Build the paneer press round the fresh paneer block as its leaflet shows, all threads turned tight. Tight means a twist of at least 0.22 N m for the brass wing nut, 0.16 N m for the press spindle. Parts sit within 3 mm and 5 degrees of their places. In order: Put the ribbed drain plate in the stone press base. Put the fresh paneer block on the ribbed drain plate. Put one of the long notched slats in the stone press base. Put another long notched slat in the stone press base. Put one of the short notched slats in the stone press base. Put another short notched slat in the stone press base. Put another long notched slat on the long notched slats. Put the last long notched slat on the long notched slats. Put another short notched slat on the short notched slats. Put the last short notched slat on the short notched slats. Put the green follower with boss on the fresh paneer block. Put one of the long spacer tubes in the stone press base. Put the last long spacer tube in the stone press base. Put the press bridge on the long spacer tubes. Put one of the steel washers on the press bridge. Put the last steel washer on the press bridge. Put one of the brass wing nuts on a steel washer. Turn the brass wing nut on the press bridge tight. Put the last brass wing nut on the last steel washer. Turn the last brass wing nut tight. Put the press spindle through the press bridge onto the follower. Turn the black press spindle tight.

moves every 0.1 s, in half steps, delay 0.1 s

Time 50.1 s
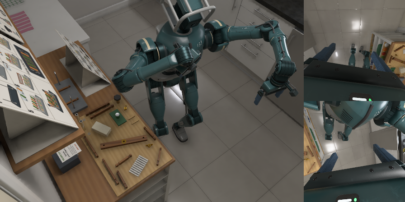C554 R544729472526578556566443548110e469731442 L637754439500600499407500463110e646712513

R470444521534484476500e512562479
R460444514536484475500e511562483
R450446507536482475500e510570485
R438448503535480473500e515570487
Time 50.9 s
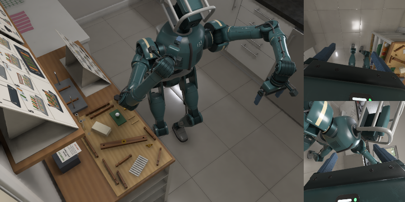C554 R521708477522532592521406528110e476758437 L637754439500600499407500463110e646712513

R367500489517440442500e547570500
R364522478514442435500e548574506
R369548481509446427500e555574511
R378572499500446413500e565566514
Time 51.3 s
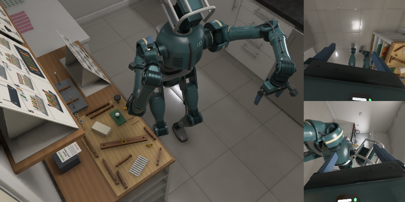C554 R493709474494518598470406515110e486773438 L637754439500600499407500464110e646712513

R383582517488444401500e573538511
R373572514477438396500e580486499
R362556491469430403500e579432489
R366546459462426419500e564400487
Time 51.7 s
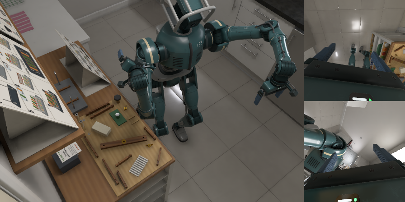C554 R467724475474539588414449497110e500773438 L637754439500600499407500463110e646712513

R386544433457426433500e553388492
R410546414453426441500e550384502
R434546397449428449500e544384510
R453546391445440458500e536388517
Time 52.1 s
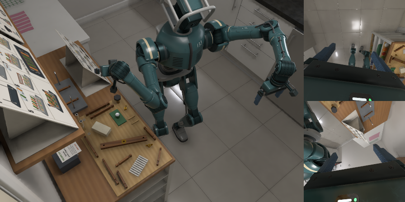C554 R445734461464576554410487458110e510750438 L637754439500600499407500463110e646712513

R459548402446470469500e523402520
R459552429453506482500e507424517
R457556455462534491500e495450511
R460554472472546498500e488462507
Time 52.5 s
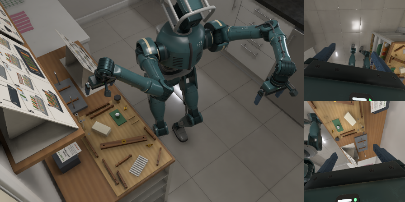C554 R437745443476595521413489451110e511735441 L637754439500600499407500463110e646712513

R465552481479550498500e487472505
R470552483481548498500e487474505
R477552484483546498500e487476505
R482552482484544497500e488478505
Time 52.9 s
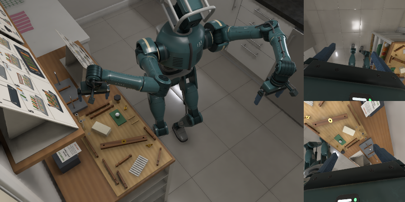C554 R430757439484598514402486486110e508729442 L637754439500600499407500463110e646712513

R487550480486542497500e488478505
R490548480487540496500e489482504
R494544479489538495500e489484504
R498542481489536495500e489486504
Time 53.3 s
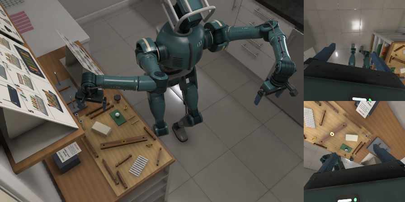C554 R427767435490599508402489517110e506726442 L637754439500600499407500464110e646712513

R500538482491534496500e491486505
R502534483491530496500e492488503
R503532484494526495500e492488503
R503528484494524495500e494490504
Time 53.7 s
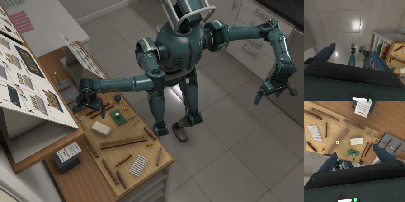C554 R427775431495600504409494540110e504723443 L637754439500600499407500464110e646712513

R504524487495522496500e494492504
R505520489495518497500e496492503
R505516489496514498500e496492503
R504514491496512498500e497496501
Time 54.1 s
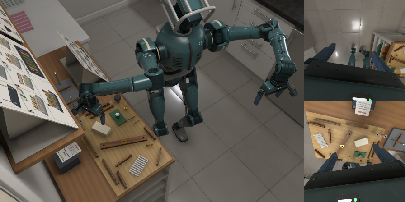C554 R428780429499600501415498553110e503721444 L637754439500600499407500464110e646712513

R503510493497508496500e497498501
R502506496498506499500e497498501
hold
hold
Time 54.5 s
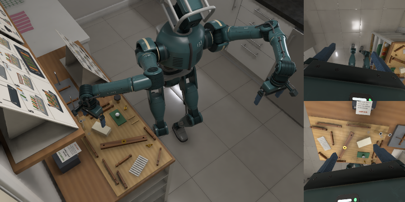C554 R429782427500600500419500558110e503721444 L637754439500600499407500463110e646712513

R500500500
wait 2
E494501
E475505
E447511
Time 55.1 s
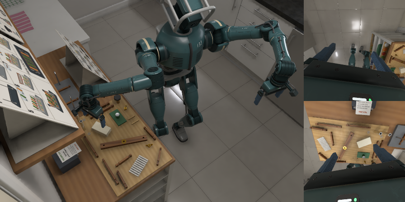C554 R429782427500600500419500558110e503721444 L637754439500600499407500463110e646712513

E414518
E385524
E361528
E344531
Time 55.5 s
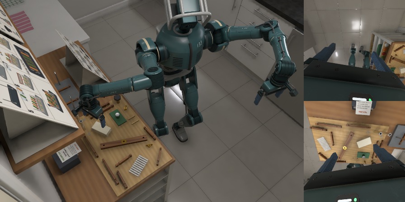C554 R429782427500600500419500558110e503721444 L637754439500600499407500463110e646712513

E337533
E340533
E352530
E373526
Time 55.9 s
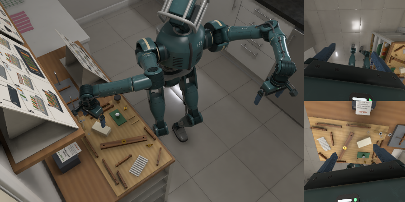C554 R429782427500600500419500558110e503721444 L637754439500600499407500463110e646712513

E401520
E435513
hold
hold
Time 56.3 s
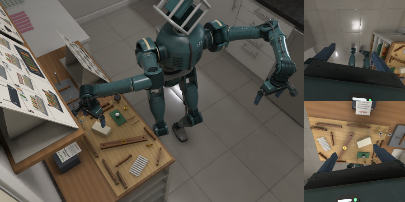C554 R429782427500600500419500558110e503721444 L637754439500600499407500463110e646712513

hold
hold
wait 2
R501502498501500498468
R508508495
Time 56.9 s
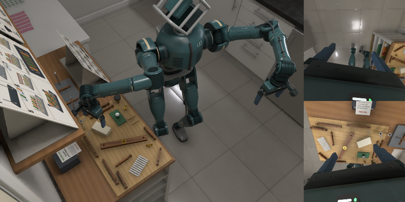C554 R429782427500600500419500558106e502721444 L637754439500600499407500463110e646712513

R518520490
R534536478500498500500
R548552471
R563564461500496500500
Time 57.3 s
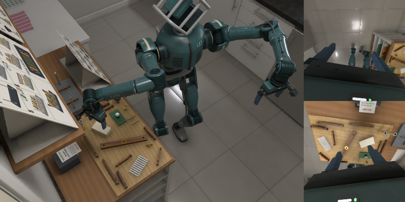C554 R435789423500600500418500557078e507725443 L637754439500600499407500463110e646712513

R571574456
R575578454500496500500
R575580454500496500500
R575578454498496499500
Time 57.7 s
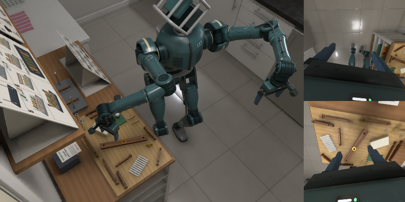C554 R450805414500600501417500555078e518734443 L637754439500600499407500463110e646712513

R573578456498496499500
R573578453500496500500
R573578453500496500500
R575578454
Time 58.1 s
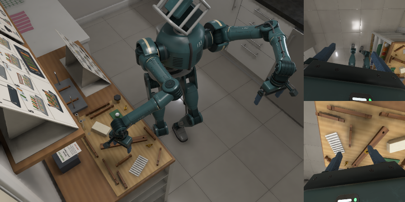C554 R466822405500600501415500553078e525744444 L637754439500600499407500463110e646712513

R573578456498496499500
R567570459498496499500
R557560464
R541542475500498500500
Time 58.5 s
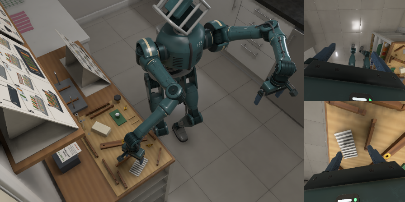C554 R480836396500600501414500551078e529754446 L637754439500600499407500463110e646712513

R525526485
R512512491
hold
hold
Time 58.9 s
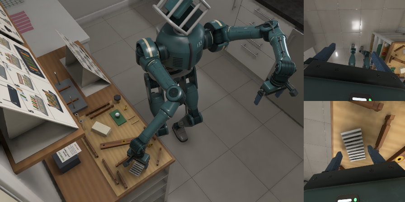C554 R483840394500600501414500550078e529756446 L637754439500600499407500463110e646712513

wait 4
R497504501
R497508501
R497516501
R497522501
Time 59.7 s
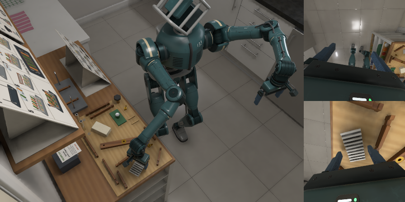C554 R483841394500600501414500550078e529757446 L637754439500600499407500463110e646712513

R497526501
R498524499
R500518500
R500510500
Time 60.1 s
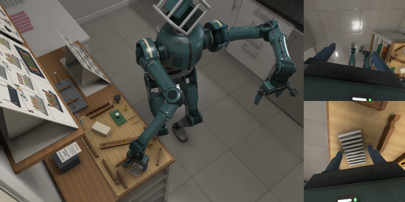C554 R482846394500600501414500550078e528760445 L637754439500600499407500463110e646712513

hold
hold
R500500500500500500460
R500500500500500500460
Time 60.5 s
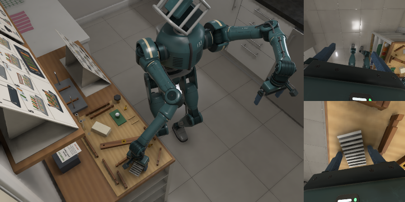C554 R482847394500600501414500550077e527760445 L637754439500600499407500463110e646712513

R500500500500500500460
R500500500500500500460
R500500500500500500460
R500500500500500500490
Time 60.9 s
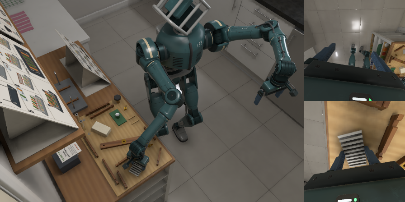C554 R482847394500600501414500550059e527760445 L637754439500600499407500463110e646712513

R500500500500500500490
R500500500500500500490
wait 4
R500492500
R500482500
R500460500
R500438500
R500408500e512442507
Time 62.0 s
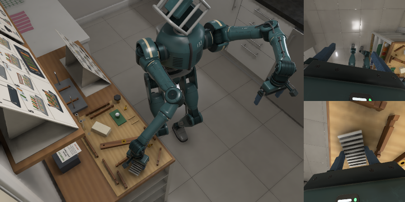C554 R482841394500600501414500550059e529756446 L637754439500600499407500463110e646712513

R500386500e511432509
R499376502e511430513
R492382509500504500500
R476400525500512500500
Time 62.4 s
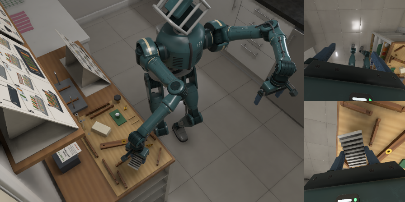C554 R482818394500600500414500550059e531742448 L637754439500600499407500463110e646712513

R458426542500520500500
R437458562503530499500
R420480578503538499500
R410494588500544500500
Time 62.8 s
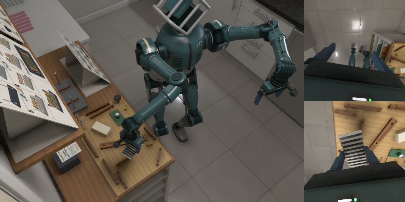C554 R472805405501600501424500564059e530735449 L637754439500600499407500463110e646712513

R406498590500546500500
R403500591502546501500
R400500589502546501500e437488473
R399500586502546501500
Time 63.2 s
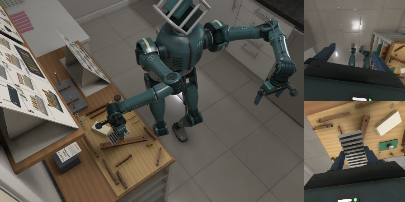C554 R452804423501600500449500586059e520733445 L637754439500600499407500463110e646712513

R397500582500546500500
R398500581500544500500
R398500584500544500500
R404500589502544501500
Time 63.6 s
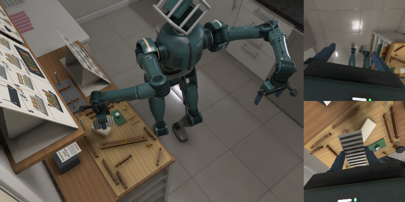C554 R431804440502600500479501598059e501732439 L637754439500600499407500463110e646712513

R408500594502544501500
R412500599502544501500
R416500604501544503500
R419500603499546502500
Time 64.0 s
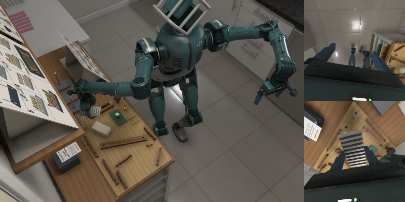C554 R412804460501600500511500599059e479733439 L637754439500600499407500463110e646712513

R417500602500546500500
R414500600500546500500
R411500598502546501500
R407500596501546503500
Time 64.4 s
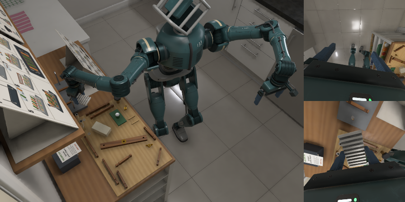C554 R394804481501600500543500590059e455735446 L637754439500600499407500463110e646712513

R407500593499546502500
R408502591499544502500
R412508587500542500500
R425526574502536501500
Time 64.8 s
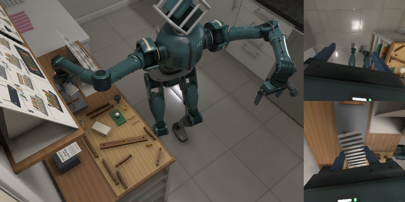C554 R375804501501600500570500572059e434741461 L637754439500600499407500463110e646712513

R440548557501530503500
R460578535501518503500
R478602517499510502500
R491608504
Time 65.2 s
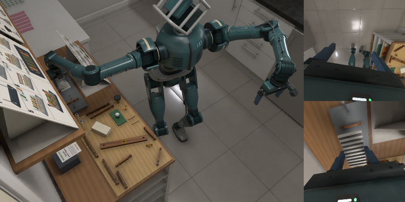C554 R364817512501600500582499558059e424747472 L637754439500600499407500463110e646712513

R498598499
R501572498
R499546497
R499522497
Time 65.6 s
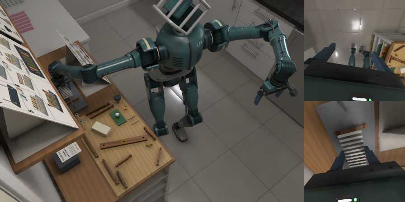C554 R363835512501600500582500557059e422750476 L637754439500600499407500463110e646712513

R501506498
hold
hold
hold
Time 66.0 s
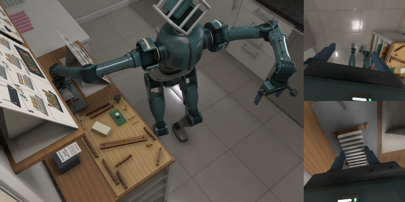C554 R364837512500600500582500557059e422750476 L637754439500600499407500463110e646712513

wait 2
R501500498
R501502498
R502506497
R502510497
R502516497
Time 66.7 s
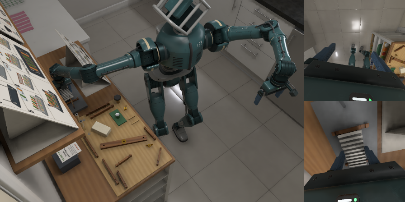C554 R364837511500600499582500557059e422750476 L637754439500600499407500463110e646712513

R501522498
R501522498
R500520500
R502514501
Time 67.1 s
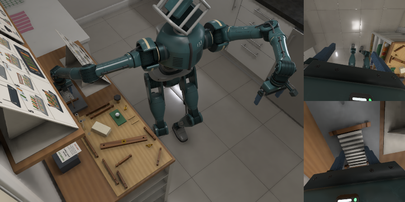C554 R364842511500600500582500557059e421751478 L637754439500600499407500463110e646712513

R502510501
R500504500
hold
hold
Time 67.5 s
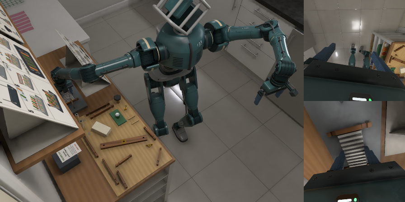C554 R364843511501600500582500557059e421751478 L637754439500600499407500463110e646712513

R500502500500500500511
hold
hold
hold
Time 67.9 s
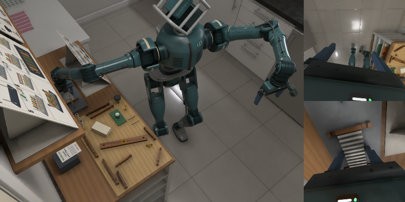C554 R364843511501600500582499557070e421751478 L637754439500600499407500463110e646712513

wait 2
R500490500
R501476498
R504452493
R512432488500498500500
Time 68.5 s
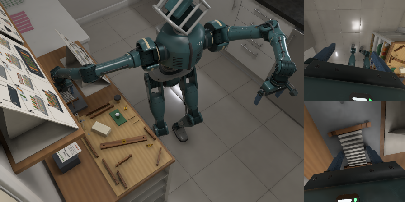C554 R364840511501600500582500557070e422750476 L637754439500600499407500463110e646712513

R519408481500496500500
R527392474500494500503
R537388462501490498500
R548394452501488498500
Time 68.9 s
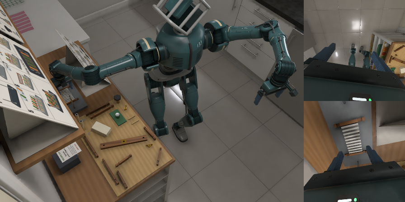C554 R369820507500600500580500559073e430742465 L637754439500600499407500463110e646712513

R559414440501486498500
R572436431498484499500
R581462420498482499500
R588482413501480498500
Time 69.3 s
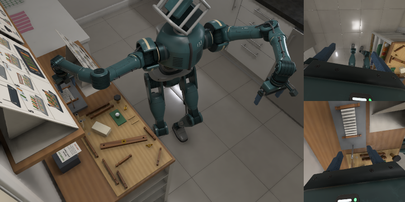C554 R382804494500600499574501567073e447734452 L637754439500600499407500463110e646712513

R593496407501480498500
R593502404501478498500
R588508404501478498500e611498459
R583516405501480498500
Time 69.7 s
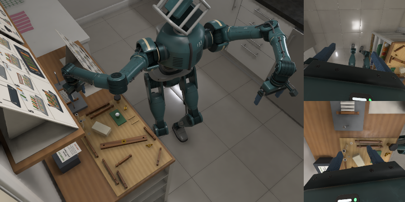C554 R401803474500600500563500578073e470731441 L637754439500600499407500463110e646712513

R574536412501482498500
R566556421499484497500
R559582437498486499500
R554598453500488500500
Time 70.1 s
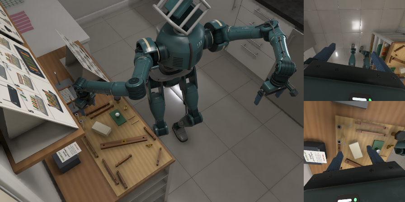C554 R416811457501600500553499585073e486735438 L637754439500600499407500463110e646712513

R547600468500490500500
R538590476500494500500
R527566486500496500500
R517542491
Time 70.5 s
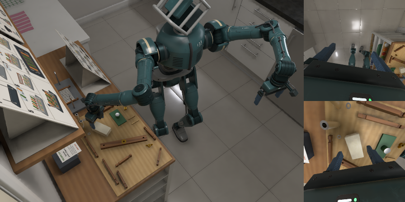C554 R425831450501600501547499588073e491743436 L637754439500600499407500463110e646712513

R509518496
R503506499
hold
hold
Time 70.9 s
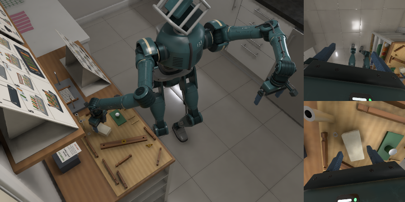C554 R426835450500600501547499588073e492745436 L637754439500600499407500463110e646712513

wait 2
R499508502
R499518502500498500500
R498530499
R498536499500498500500
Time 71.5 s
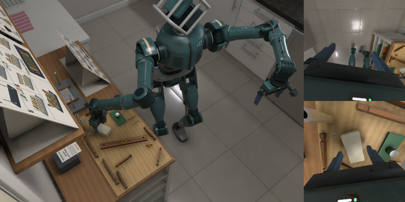C554 R426838450500600501546499589073e490747436 L637754439500600499407500463110e646712513

R500536500
R500530500498498499500
R500520500
R500510500
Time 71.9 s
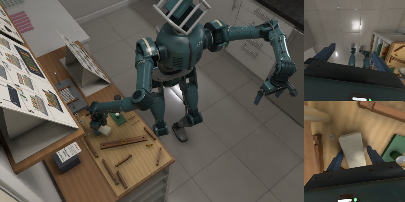C554 R426845450501600500545500589073e488750435 L637754439500600499407500463110e646712513

R501504498
hold
R500500500
R500500500502500501478
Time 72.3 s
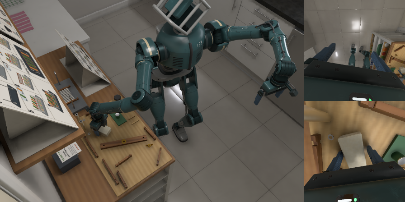C554 R426845450501600500545500589073e488751435 L637754439500600499407500463110e646712513

hold
R500500500500500500500
hold
hold
